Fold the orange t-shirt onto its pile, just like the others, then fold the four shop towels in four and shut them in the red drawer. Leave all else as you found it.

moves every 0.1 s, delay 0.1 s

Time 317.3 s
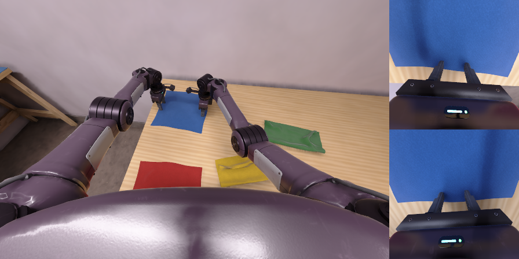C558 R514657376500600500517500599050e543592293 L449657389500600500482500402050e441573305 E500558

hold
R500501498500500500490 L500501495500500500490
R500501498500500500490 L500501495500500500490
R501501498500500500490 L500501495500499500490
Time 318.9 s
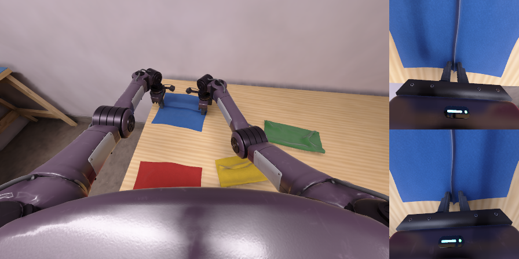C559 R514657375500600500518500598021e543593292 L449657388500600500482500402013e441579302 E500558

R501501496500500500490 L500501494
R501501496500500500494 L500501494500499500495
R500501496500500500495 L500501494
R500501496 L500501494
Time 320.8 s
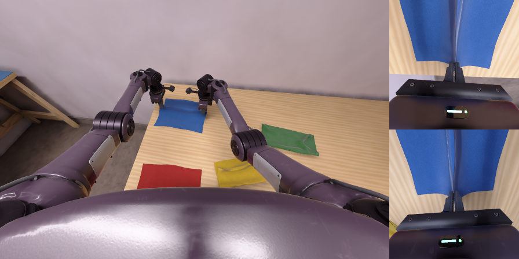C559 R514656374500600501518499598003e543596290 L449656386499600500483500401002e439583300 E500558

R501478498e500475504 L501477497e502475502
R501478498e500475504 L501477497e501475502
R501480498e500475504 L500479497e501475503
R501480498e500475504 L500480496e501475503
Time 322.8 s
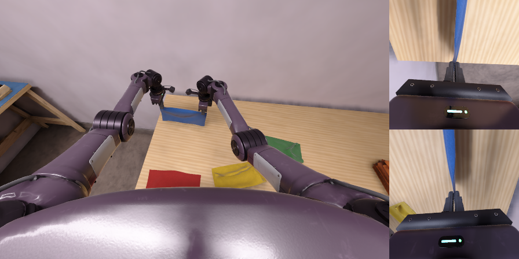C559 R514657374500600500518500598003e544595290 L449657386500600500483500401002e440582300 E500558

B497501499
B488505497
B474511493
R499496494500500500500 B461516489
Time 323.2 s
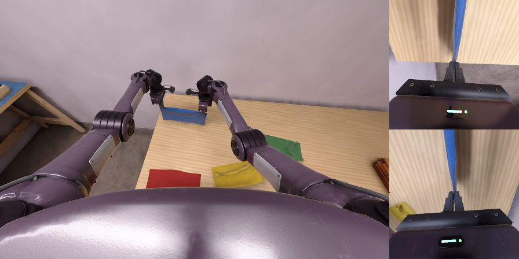C559 R513658373500600500518500598003e543595289 L449658385499600499483499401002e439582299 E500558

B452519487
L499495490 B449521487
L501497492 B451520488
B459517489
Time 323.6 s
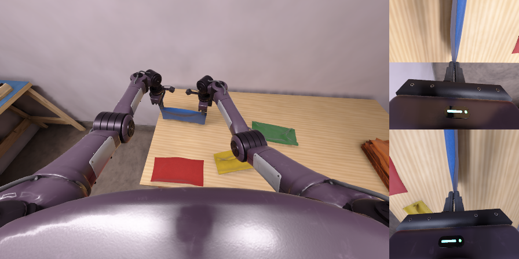C558 R513657374500600500518500598003e544595294 L449657386499600501483500401002e440583303 E500558

L502501501 B470513492
L502501504 B484507495
hold
hold
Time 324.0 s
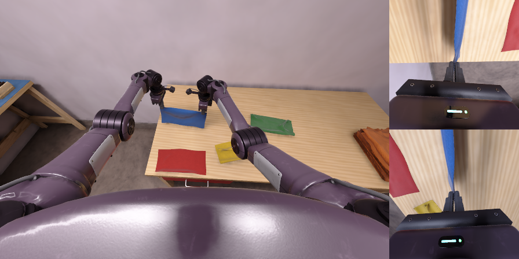C558 R514657375500600500518500598003e544594293 L450657387500600500483500401002e441581303 E500558

L502499499500501500500
hold
hold
hold
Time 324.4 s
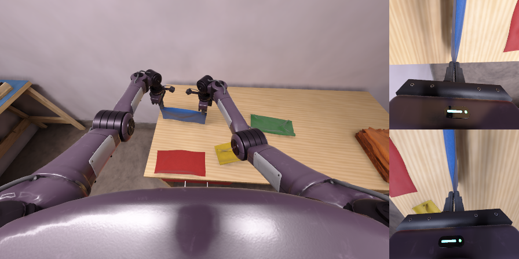C559 R513657373500600500518500598003e543594290 L449658385500600500482500402002e439582299 E500558

hold
hold
hold
hold
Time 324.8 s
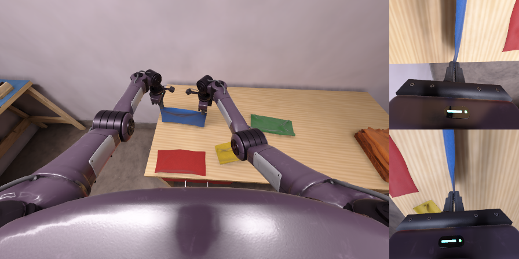C559 R513657374500600500518500598003e544594291 L449657386500600500482500402002e440582300 E500558

L500498496
hold
hold
hold
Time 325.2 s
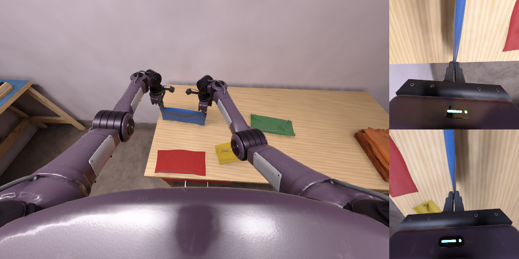C559 R513657374500600500518500598003e543594290 L449657386500600500482500402002e439582300 E500558

hold
hold
hold
hold
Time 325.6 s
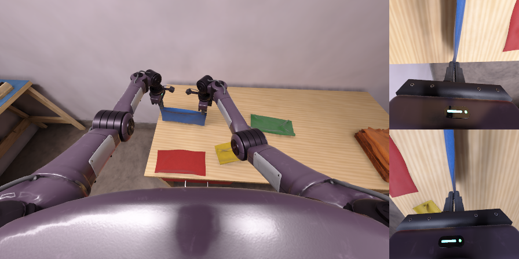C559 R513657374500600500518500598003e543594290 L449657386500600500482500402002e439582300 E500558

hold
hold
hold
hold
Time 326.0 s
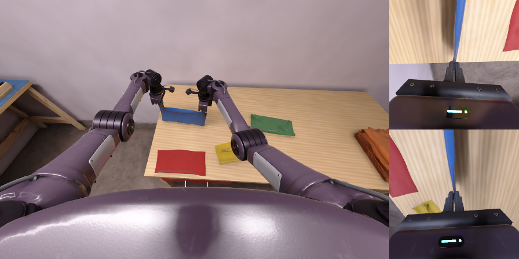C559 R513657374500600500518500598003e543594290 L449657386500600500482500402002e439582300 E500558

hold
hold
hold
hold
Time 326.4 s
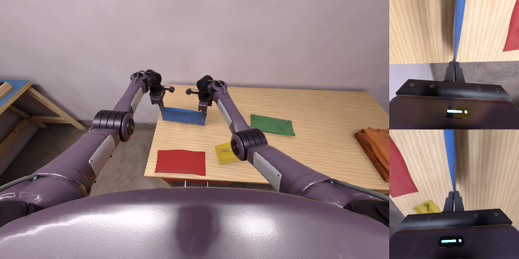C559 R513657374500600500518500598003e543594290 L449657386500600500482500402002e439582300 E500558

hold
hold
hold
R501499497501500500500 L501498496502500500500
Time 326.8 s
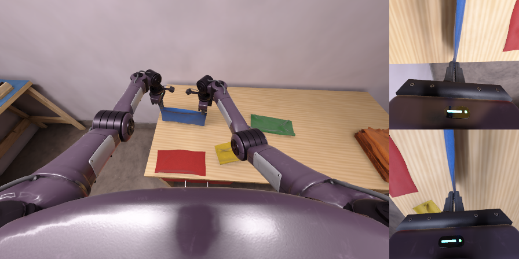C559 R513657374500600500518500598003e543594290 L449657386500600500482500402002e439582300 E500558

R503500496507499500500 L501499492508499500500e491519489
R504502494514498499500 L502501487513497499500e483535477
R504504491516498499500 L503503481515497498500e481540468
R504506488514497499500 L503505479514498498500e482537465
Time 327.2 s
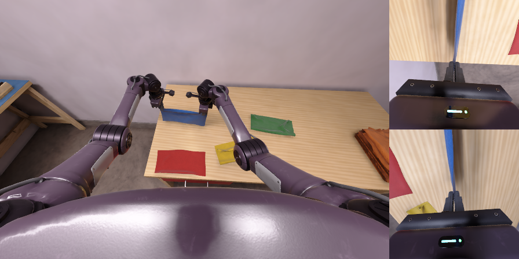C559 R514658372501599514516486598003e547601284 L449658383500599514485514402002e435591294 E500558

R504509487512497499500 L503509479512498498500
R503512486511497499500 L503512479510497499500
R503513486510497499500 L502513479510497499500
R503513485509498499500 L502513478510498498500
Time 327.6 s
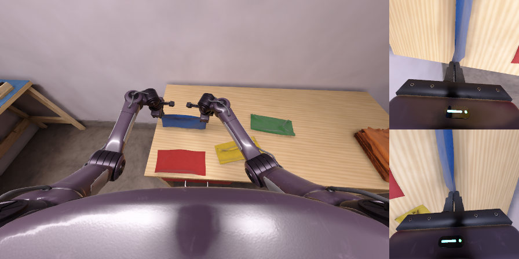C559 R515663367502595532511468594003e557611274 L450662375501595531489531406002e427606278 E500558

R501514484508498499500 L501514478508498498500
R500516483507498499500 L500516480507498499500
R500517483506499499500 L499517481507499499500
R500517484506499499500 L499517481507499499500
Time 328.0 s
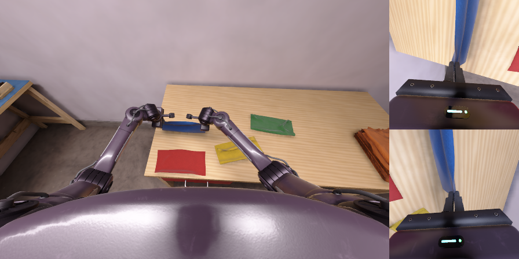C558 R516669361503590543508457590003e569613269 L450669366502591542493542410002e418612264 E500558

R500517484506499499500 L500517481506499499500
R500516483506499500500 L500517480506499499500
R500516483506499500500 L499516480507499500500
R500517482506499499500 L499516480507499500500
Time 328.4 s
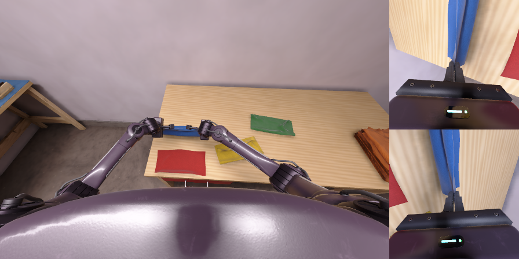C558 R515677354503586550506449586003e578612266 L450677358503586550495550414002e409612253 E500558

R500517481506499499500 L499516480506500499500
R500517481506500500500 L499516480506500500500
R499516481506500500500 L499517481506500500500
R499516480506500500500 L500517481505500500500
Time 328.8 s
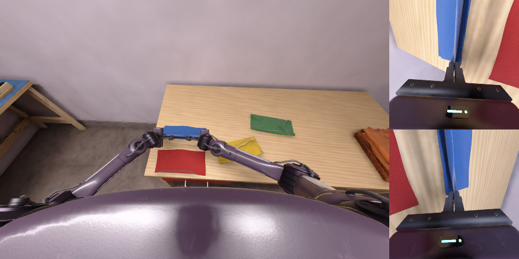C558 R515685346504581558505442581003e583610266 L449685350503581558495558419002e403610245 E500558

R499514478505500500500 L499515479505500500500
R500512478504500500500 L500511477505500500500
R500507485503500500500 L500506483504500500500
hold
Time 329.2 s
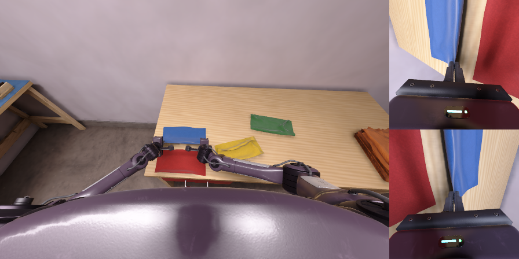C558 R514691337503577563505436577003e585609267 L449691341503577564495564423002e400609240 E500558

R500500499
hold
hold
hold
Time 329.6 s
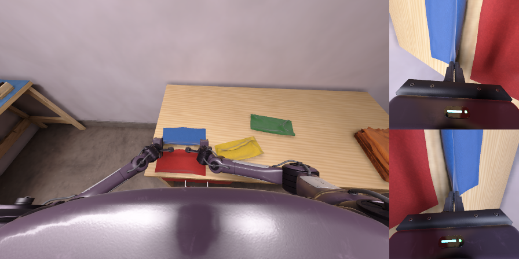C558 R514691337504577564505436577003e584609267 L449691340503577564496564424002e400609238 E500558

R501499497
R501498497 L500499498
R500498498
R500499499
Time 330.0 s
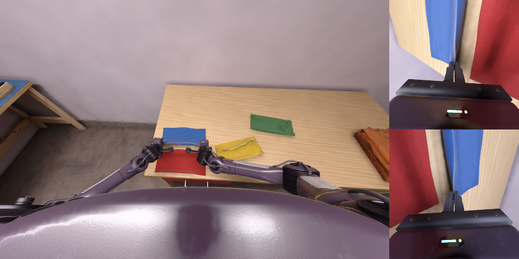C558 R514691337504577564505436577003e585609267 L449691340503577564496564424002e400609239 E500558

hold
L501499499
hold
R501499499500500500513 L501499499500500500514
hold
R500499498 L500498498
